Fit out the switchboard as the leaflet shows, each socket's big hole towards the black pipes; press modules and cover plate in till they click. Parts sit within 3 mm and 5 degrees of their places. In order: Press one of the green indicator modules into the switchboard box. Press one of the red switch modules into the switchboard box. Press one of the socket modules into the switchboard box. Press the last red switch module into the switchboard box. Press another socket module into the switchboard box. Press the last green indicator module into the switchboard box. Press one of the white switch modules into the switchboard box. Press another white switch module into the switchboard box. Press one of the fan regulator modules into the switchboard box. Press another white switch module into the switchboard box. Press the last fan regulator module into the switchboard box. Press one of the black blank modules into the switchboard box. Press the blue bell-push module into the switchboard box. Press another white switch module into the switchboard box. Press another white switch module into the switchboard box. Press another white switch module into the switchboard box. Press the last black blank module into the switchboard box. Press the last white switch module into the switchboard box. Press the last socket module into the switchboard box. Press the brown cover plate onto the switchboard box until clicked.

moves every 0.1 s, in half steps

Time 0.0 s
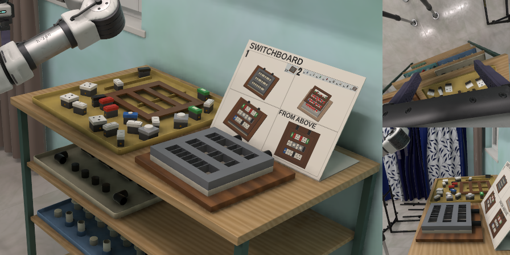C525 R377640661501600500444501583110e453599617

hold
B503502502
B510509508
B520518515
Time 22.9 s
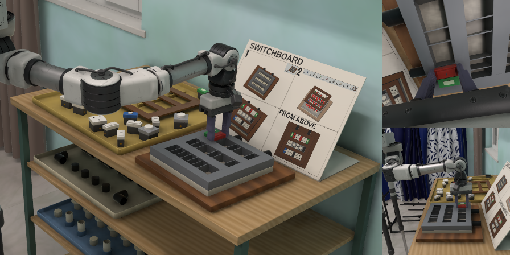C525 R528692651501600500423501436043e455640598

hold
R501514499
R500504500
R500502500
hold
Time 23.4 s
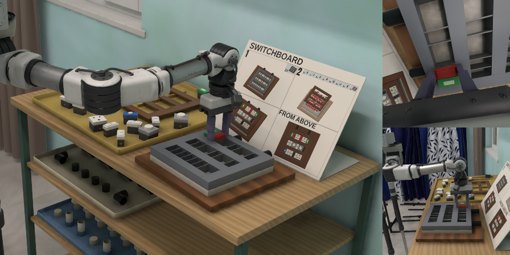C525 R528692651501600500423500436043e455641598

R501500499
hold
R501500499501500501514
hold
hold
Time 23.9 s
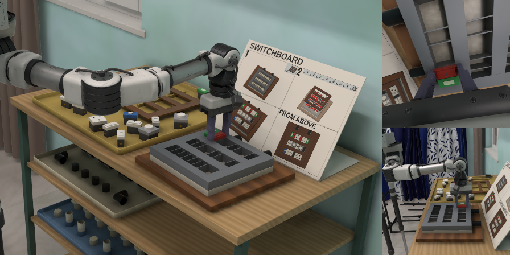C525 R528692651500600501423500436052e455641598

hold
hold
R499490501
R499480501
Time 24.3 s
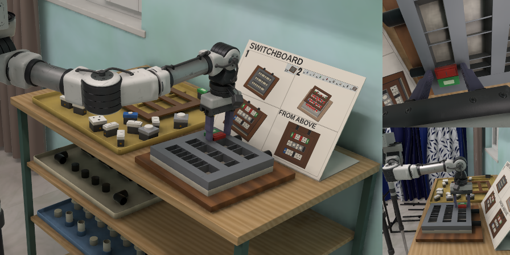C525 R528690651500600501423500436057e455640598

R494468505e501474499
R485462511e499472496
R463464525499498499500
R442474540
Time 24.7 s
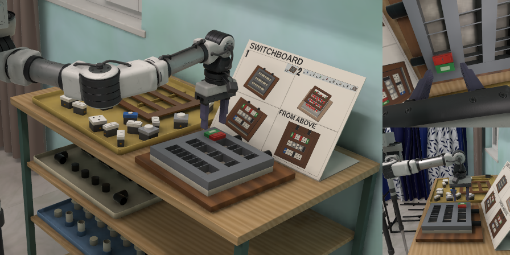C525 R522683655501600500424501435057e455636597

R423486552500496500500
R415492558501494501500e494500487
R409496561
R408498562499496501500
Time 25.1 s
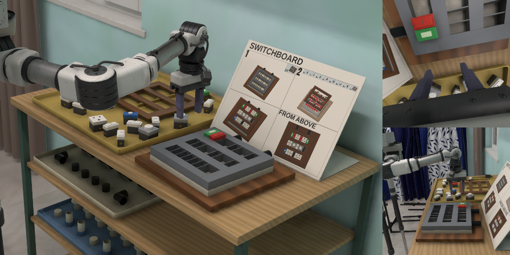C525 R504682667501600500426501433057e453636594

R409500564499494501500e504502504
R411500562500494500500e508498509
R411500562501494501500e511500517
R408500562501494501500e515500522
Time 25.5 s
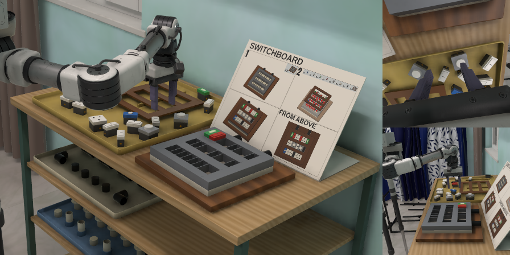C525 R485682680500600500429500430057e454636596

R408500562
R411500562500496500500
R411500562500494500500
R408500562500494503500e525496548
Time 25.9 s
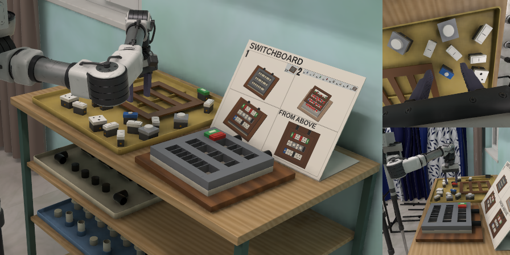C525 R466682693501600500431501427057e458637603

R408500562500494503500e526492555
R411500562e527494565
R411500562500496500500e526496573
R409500564500494500500e525492580
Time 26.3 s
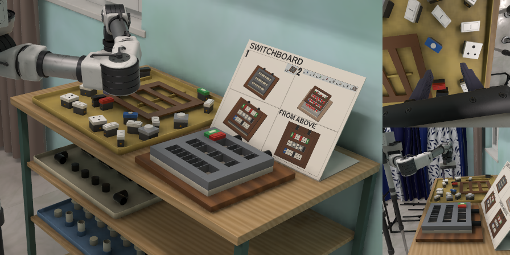C525 R447682706500600500434500425057e464635616

R408500562501494501500e520488587
R408500562501494501500
R409500561501494501500
R409502561
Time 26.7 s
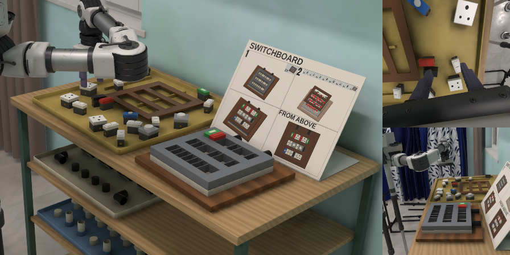C525 R428682719500600500437500423057e467633636

R411510560500496500500e502494603
R417520557500494500500e495494602
R434534544
R455542530501496501500
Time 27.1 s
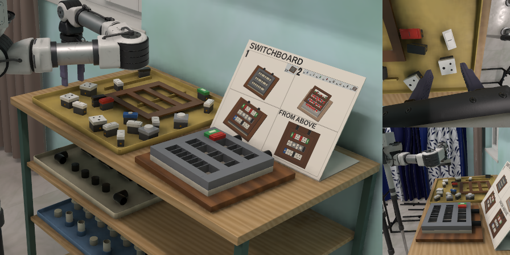C525 R413687729500600500439500421057e467633656

R479538516
R494526505
R499514501
hold
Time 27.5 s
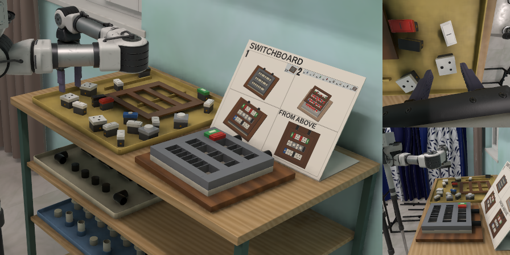C525 R411692731500600500440500420057e466636660

R500500500
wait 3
R499508501
R496516501500502500500
R496530501500506500500
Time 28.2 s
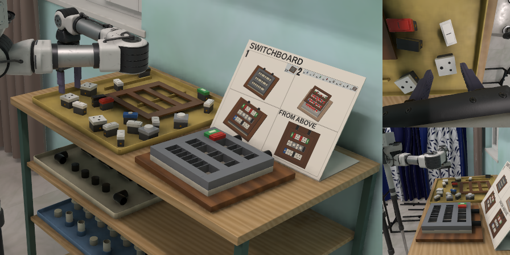C525 R410694731500600500439500420057e466637660

R499538501499508499500
R499534501
R499524501
R500512500
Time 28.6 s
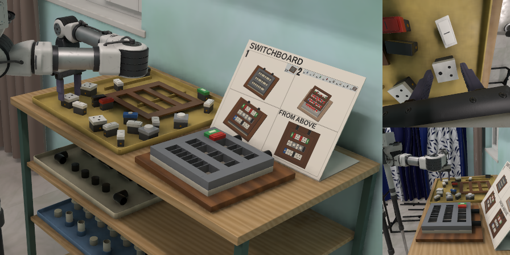C525 R410700731500600500437500423057e466641661

hold
hold
R500500500500500500460
R500500500500500500460
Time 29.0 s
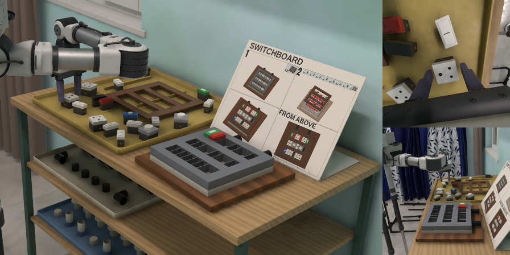C525 R410701731500600500437500423055e466641661

R500500500500500500460
R500500500500500500460
R500500500500500500490
R500500500500500500490
R500498500500500500490
R500490500
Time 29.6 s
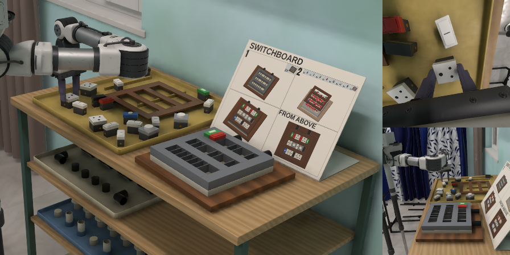C525 R410700731500600500437500423043e466641661

R500478500
R500456500e503474497
R501436499e503462497
R507424493
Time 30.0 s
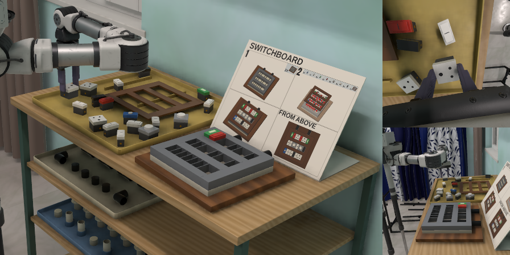C525 R410690731500600500437500423043e466636661

R519422485
R540434472500502500500
R560450459501504501500e506478424
R578472446500504500500
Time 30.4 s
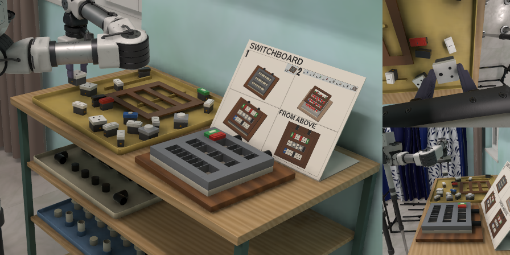C525 R420678724500600501435501424043e467630651

R588486439500504500500
R592494435499504501500
R592500435499504501500e488508398
R592502435499504499500e482498400
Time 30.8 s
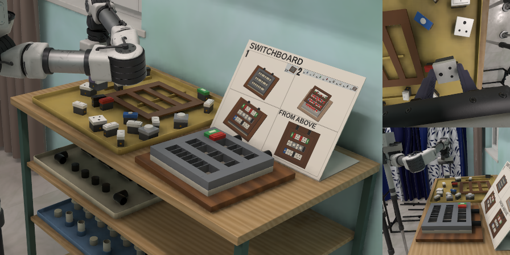C525 R439677711499600500433500426043e466633628

R594500436500504497500e475472404
R594498436499504499500e473476411
R592498435500504500500e471490421
R592502435500504500500e472508431
